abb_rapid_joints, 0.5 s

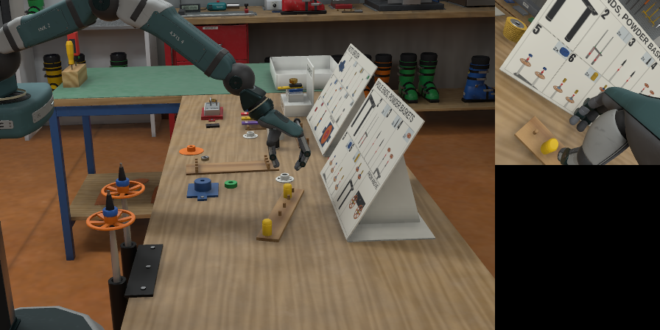R joints 13 60 67 17 0, 775 -147 98, -1 0 -100, 98 -22 -1, 37, tips 15 21 124, 24 72 125, 6 73 125. Torso joints 618. Base. Camera 644 -1673 631, 2 94 -33, 100 -3 -2
MoveAbsJ [12.8,59.6,67.3,16.6,-0.3], vmax, fine, tool0;
g_MoveTo 36.8;
Set_thumb [15.3,20.7,124.0];
Set_index [23.9,72.5,125.3];
Set_middle [6.3,72.6,125.3];
Set_torso [617.9];
Set_base [0.0,0.0,0.0];

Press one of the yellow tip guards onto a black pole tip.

MoveAbsJ [12.7,62.2,67.3,13.2,-0.1], vmax, fine, tool0;
g_MoveTo 37.5;
Set_thumb [15.4,20.4,124.1];
Set_index [23.9,72.4,125.3];
Set_middle [6.3,72.5,125.3];
Set_base [0.1,0.0,0.0];
